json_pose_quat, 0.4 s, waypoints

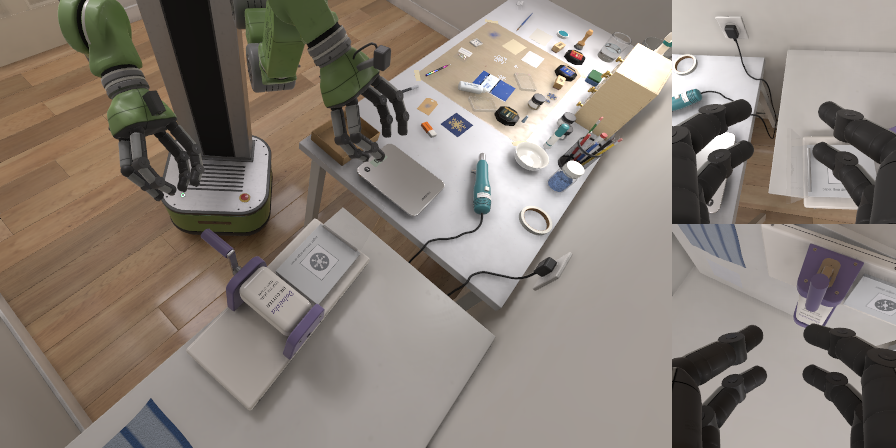R 663 130 278, 70 42 -58, -70 57 -44, 30, tips 18 -23 147, 18 23 147, -18 23 147, -18 -23 147. L 609 462 353, 40 60 -69, 77 -63 -10, 50, tips 18 33 146, 18 -33 147, -18 -33 147, -18 32 147. Camera 1012 312 771, -50 14 -86, 4 99 14
{"right": {"position": [0.663, 0.130, 0.278], "rotation": [0.458, -0.465, 0.758, -0.007], "gripper": 0.030, "thumb": [0.018, -0.023, 0.147], "index": [0.018, 0.023, 0.147], "middle": [-0.018, 0.023, 0.147], "ring": [-0.018, -0.023, 0.147]}, "left": {"position": [0.609, 0.462, 0.353], "rotation": [0.210, -0.840, -0.375, -0.332], "gripper": 0.050, "thumb": [0.018, 0.033, 0.146], "index": [0.018, -0.033, 0.147], "middle": [-0.018, -0.033, 0.147], "ring": [-0.018, 0.032, 0.147]}}

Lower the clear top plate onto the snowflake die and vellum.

{"right": {"position": [0.663, 0.130, 0.178], "index": [0.018, 0.023, 0.146], "middle": [-0.018, 0.023, 0.146], "ring": [-0.018, -0.023, 0.146]}, "left": {"position": [0.610, 0.462, 0.253], "thumb": [0.018, 0.033, 0.147], "ring": [-0.018, 0.033, 0.147]}}
